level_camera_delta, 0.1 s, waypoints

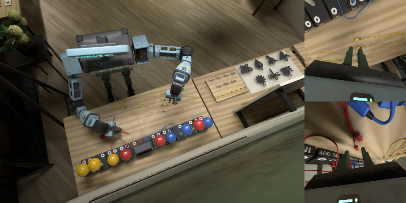R -197 1360 244, 64 77 -4, 6 1 100, 36. L 203 1204 448, -4 98 -18, -97 1 25, 16. Base. Camera 2208, 4 94 35, 100 -5 0

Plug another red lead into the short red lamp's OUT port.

R505501500500500500500 L500500500 B500501500
